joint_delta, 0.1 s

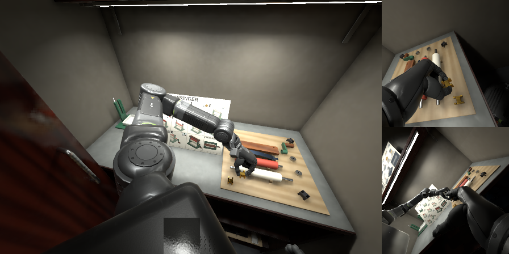R joints -31 12 -2 139 -86 58 -162, 198 -22 182, -28 96 6, 96 27 3, 96, tips 15 -12 123, 21 106 124, 4 106 125, -13 107 122, -28 104 102. L joints 76 78 -97 125 76 -36 23, 354 223 76, -14 -22 -96, -86 51 1, 8, tips 15 -30 124, 16 -60 126, 6 -45 63, -10 -43 56, -22 -42 51. Torso joints 388. Base. Head 63 41. Camera 26 76 588, 34 67 -66, 89 -45 0

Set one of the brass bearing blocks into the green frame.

R500499498501498499501500 L500501500500502501497492t502479493i503519492m500500500r500501500l501501501 B523476565
